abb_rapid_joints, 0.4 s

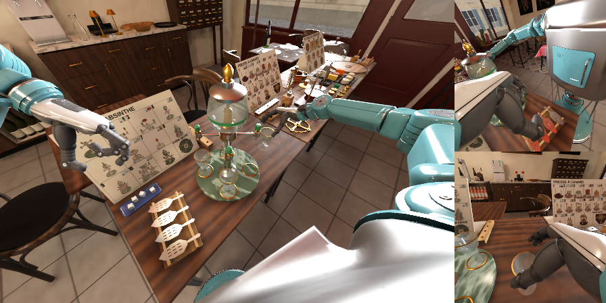R joints 63 75 -73 73 135 -34 -11, 551 -453 134, 11 63 -77, 98 -18 0, 86, tips 15 -4 124, 24 97 125, 6 97 125. L joints 81 20 -45 78 113 -115 -25, 420 105 328, -46 13 -88, 26 97 1, 34, tips 15 -13 111, 16 -81 111, 6 -43 74. Torso joints 280. Base. Camera 149 -36 574, 60 -30 -74, -45 -89 0
T_ROB_R: MoveAbsJ [63.2,75.2,-72.7,73.0,135.5,-34.4,-11.0], vmax, fine, tool0;
T_ROB_R: g_MoveTo 85.8;
T_ROB_R: Set_thumb [15.3,-3.6,124.3];
T_ROB_R: Set_index [24.3,96.9,124.9];
T_ROB_R: Set_middle [6.3,97.4,124.8];
T_ROB_L: MoveAbsJ [81.4,20.1,-44.5,78.4,113.4,-115.1,-25.5], vmax, fine, tool0;
T_ROB_L: g_MoveTo 34.1;
T_ROB_L: Set_thumb [15.3,-13.1,110.7];
T_ROB_L: Set_index [15.7,-80.9,111.5];
T_ROB_L: Set_middle [6.2,-43.4,74.2];
Set_torso [280.3];
Set_base [0.0,0.0,0.0];

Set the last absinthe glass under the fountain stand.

T_ROB_R: MoveAbsJ [57.3,72.0,-70.0,68.6,140.9,-33.3,-18.7], vmax, fine, tool0;
T_ROB_R: g_MoveTo 73.0;
T_ROB_R: Set_thumb [15.3,2.4,124.3];
T_ROB_R: Set_index [24.3,88.9,124.9];
T_ROB_R: Set_middle [6.3,91.4,124.8];
T_ROB_L: MoveAbsJ [81.3,20.1,-44.5,78.4,113.4,-115.1,-25.4], vmax, fine, tool0;
T_ROB_L: Set_thumb [15.2,-13.1,110.7];
T_ROB_L: Set_index [15.6,-80.9,111.5];
T_ROB_L: Set_middle [6.2,-43.4,74.3];
Set_base [0.3,-0.1,0.0];
